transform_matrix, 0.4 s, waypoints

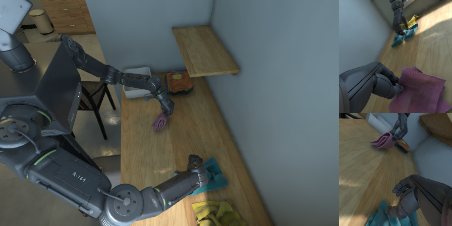R 569 -181 72, 0 0 -100, 28 96 0, 34, tips 13 16 104, 18 63 105, 3 63 105, -10 63 102, -23 64 92. L 490 128 106, -3 3 -100, -75 66 5, 0, tips 17 -31 105, 19 -46 107, 5 -41 105, -11 -38 102, -23 -40 92. Base. Camera 417 -461 864, 9 62 -78, 99 -13 2
right matrix: -0.960 0.279 -0.002 0.569 0.279 0.960 -0.001 -0.181 0.002 -0.002 -1.000 0.072; gripper: 0.034; thumb: 0.013 0.016 0.104; index: 0.018 0.063 0.105; middle: 0.003 0.063 0.105; ring: -0.010 0.063 0.102; little: -0.023 0.064 0.092
left matrix: -0.662 -0.749 -0.034 0.490 -0.749 0.662 0.029 0.128 0.001 0.045 -0.999 0.106; gripper: 0.000; thumb: 0.017 -0.031 0.105; index: 0.019 -0.046 0.107; middle: 0.005 -0.041 0.105; ring: -0.011 -0.038 0.102; little: -0.023 -0.040 0.092
base: 0.000 0.000 0.000

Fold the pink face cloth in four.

right matrix: -0.958 0.286 0.000 0.569 0.286 0.958 -0.003 -0.180 -0.001 -0.003 -1.000 0.072; gripper: 0.033; thumb: 0.013 0.017 0.105; index: 0.018 0.062 0.106; middle: 0.003 0.062 0.104
left matrix: -0.656 -0.754 -0.036 0.533 -0.755 0.655 0.029 0.101 0.002 0.046 -0.999 0.085; thumb: 0.018 -0.065 0.085; index: 0.016 -0.022 0.095; middle: 0.004 -0.032 0.100; ring: -0.010 -0.039 0.102
